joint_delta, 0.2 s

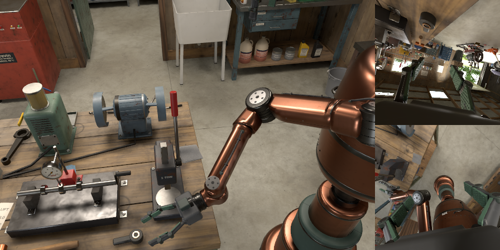R joints 140 33 -95 68 142 -100 62, 510 31 684, 0 0 -100, 0 -100 0, 138. L joints 75 -2 129 101 24 -34 80, 513 697 142, 48 82 -30, -87 50 -3, 79. Torso joints 597. Camera 100 1012 1090, 45 -58 -68, -80 -60 -1

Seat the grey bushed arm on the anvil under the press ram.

R500500500499500499500500 L501525502482358419548500
